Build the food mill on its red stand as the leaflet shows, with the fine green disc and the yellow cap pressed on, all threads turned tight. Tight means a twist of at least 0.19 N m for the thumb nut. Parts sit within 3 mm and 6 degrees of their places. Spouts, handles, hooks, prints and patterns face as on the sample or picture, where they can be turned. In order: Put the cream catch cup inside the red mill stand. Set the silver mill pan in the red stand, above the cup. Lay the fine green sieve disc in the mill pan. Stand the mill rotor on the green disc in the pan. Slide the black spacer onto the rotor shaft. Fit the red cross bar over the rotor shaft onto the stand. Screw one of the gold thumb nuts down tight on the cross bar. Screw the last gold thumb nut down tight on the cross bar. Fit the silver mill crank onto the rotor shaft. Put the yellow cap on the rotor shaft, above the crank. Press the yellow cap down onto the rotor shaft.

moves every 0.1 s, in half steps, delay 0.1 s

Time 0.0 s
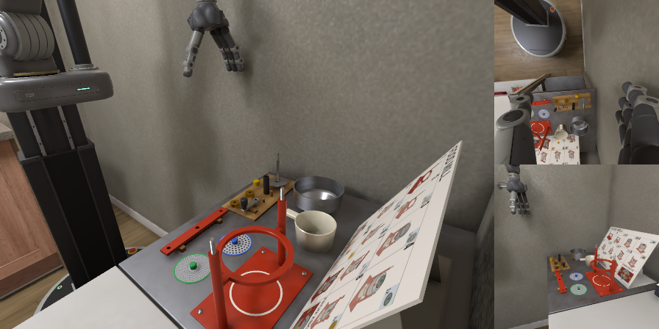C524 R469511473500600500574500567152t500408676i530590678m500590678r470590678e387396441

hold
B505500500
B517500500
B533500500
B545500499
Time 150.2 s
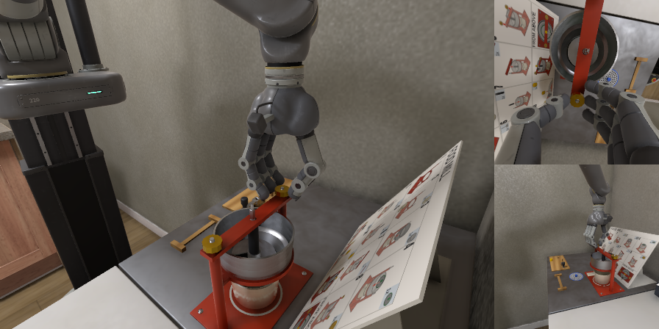C524 R511555355500600500419500559026t500475676i530521678m500525678r470522678e423442361

R498500501500584500500t500514495i500496498m500491498r500496498e517472537
R497500499500598500500t500518493i500493497m500489497r500493497e522466548
R498498501500602500500t500516494
R498498501500604500500m500489497
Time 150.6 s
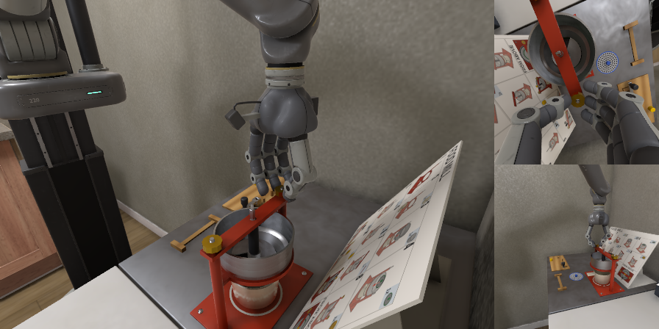C524 R511555354500600500473500596021t500480675i530517676m500524678r470517676e427436368

R497498502500604500500t500514495i500498500m500488497r500498500
R498498504499604498500m500486496
R501498504499604498500
R501500504500604500500i500499500m500485496r500499500
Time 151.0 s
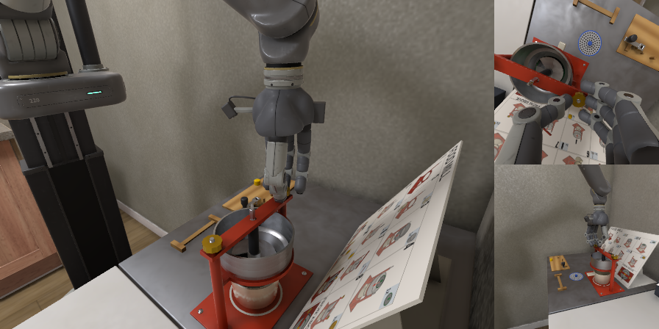C524 R510555354500600500550500587021t500481675i530515675m500525678r470515675e429433373

R501500504500604500500m500486496
R502498503500606500500t500512496
R502498503500608500500m500487496
R504500502500608500500t500511496i500501500r500501500
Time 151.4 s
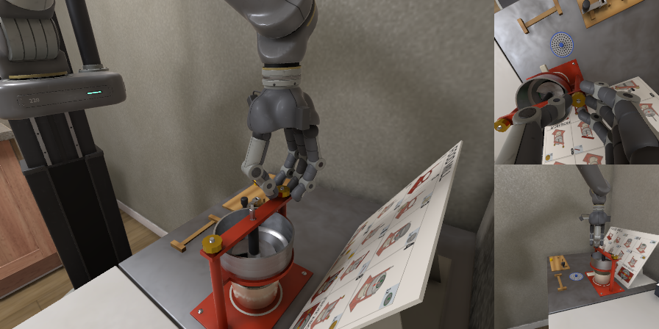C524 R510555355500600500597500524021t500480675i530514675m500524678r470514675e432431379

R504500502500608500500t500510497i500502501m500488497r500502501
R503498501500610500500t500509497m500489497
R503500501500610500500i500502501r500502501
R503500501498608501500t500509497m500490497
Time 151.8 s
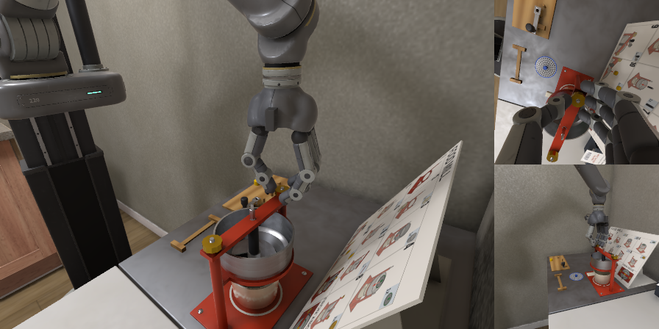C524 R510555355500600500583500444021t500479676i530516676m500524678r470516676e435430386

R503500501498608501500t500507498i500502501m500491498r500502501
R502500499500610500500
R502500499499612498500t500506498
R502500499498614501500t500506498i500502500m500493498r500502500
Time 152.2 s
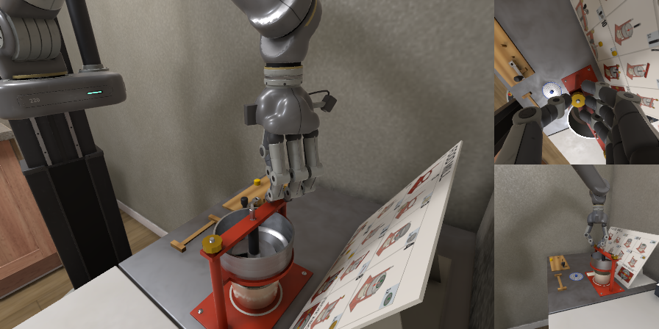C524 R511555355500600500513500401021t500479676i530517677m500524679r470517677e439430394

R502500499500614500500t500505498
R501500497500614500500t500504498i500502500r500502500
R501500497500614500500
R501500497498614501500t500507498i500499500m500492498r500499500
